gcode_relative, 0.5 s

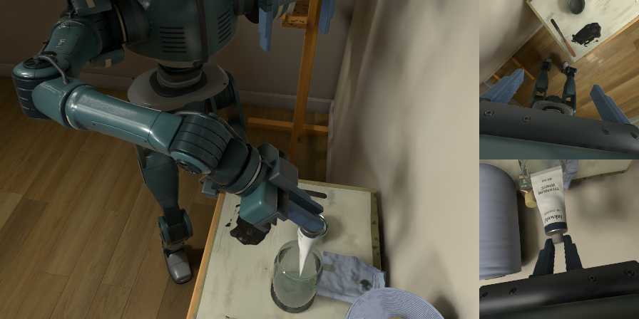R 678 -67 254, 43 64 -64, -83 55 -1, 17. L 412 63 378, 0 0 -100, 0 -100 0, 110. Camera 942 -336 766, -60 33 -73, 48 88 1

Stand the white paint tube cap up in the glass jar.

T1 G91 G1 X3.3 Y6.5 Z-74.9 A0.0 B0.0 C0.0 S10.3
